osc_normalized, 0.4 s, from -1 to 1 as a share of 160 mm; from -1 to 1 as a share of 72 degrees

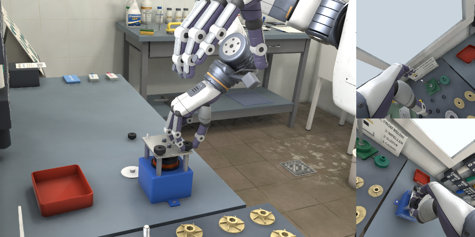R 482 -143 139, -1 -1 -100, 99 -14 0, 16, tips 16 32 124, 23 62 125, 6 64 125, -10 43 56, -22 42 51. L 572 117 391, 0 0 -100, -100 0 0, 96, tips 15 12 123, 21 -106 124, 4 -106 125, -13 -107 122, -28 -104 102. Base. Camera 819 528 505, -39 -84 -38, -92 39 6

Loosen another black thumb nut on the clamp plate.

[0.001, -0.002, 0.006, 0.001, -0.006, 0.340, 0.97, -0.009, -0.005, 0.000, 0.000, 0.000, 0.000, 0.000, 0.000, 0.000, 0.000, 0.000, 0.000, 0.000, 0.000, 0.000, 0.000, 0.000, 0.000, 0.000, 0.000, 0.000, -1.00, 0.000, 0.000, 0.000, 0.000, 0.000, 0.000, 0.000, 0.000, 0.000, 0.000, 0.000, 0.000, 0.000, 0.000, 0.000, 0.000, 0.000, 0.000]
